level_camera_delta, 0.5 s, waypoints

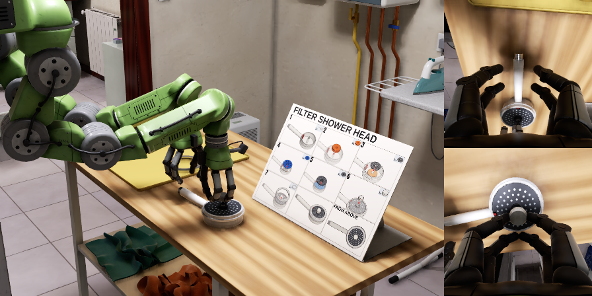R -16 729 1446, 0 100 0, 48 0 -88, 24, tips 18 -19 147, 18 21 147, -18 8 142, -18 -6 142. L -105 730 1586, -1 100 0, 79 1 62, 50, tips 18 33 147, 18 -33 147, -18 -33 147, -18 33 147. Base. Camera 806, 0 38 93, 100 0 0

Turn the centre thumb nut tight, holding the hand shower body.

R500500500500500500485t500510497i500485496m500499499r500501500 L504515497499499499501t500500500i500499500m500499500r500501500 B500500500
